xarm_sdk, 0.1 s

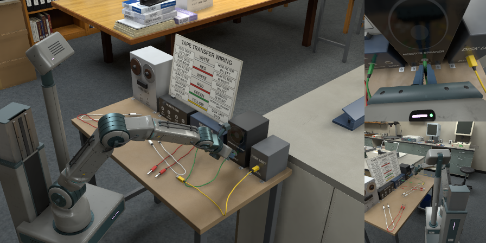R 575 426 60, 30 65 -70, 90 -43 -1, 9. Base. Camera 976 -921 1086, -36 77 -53, 91 41 -1
arm.set_servo_cartesian([575.0, 425.6, 59.5, -179.4, -45.7, 64.3])
arm.set_gripper_position(66)
base.move(0.0, 0.0, 0.0)

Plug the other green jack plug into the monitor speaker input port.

arm.set_servo_cartesian([579.2, 434.0, 58.8, -179.5, -46.4, 64.2])
arm.set_gripper_position(3)
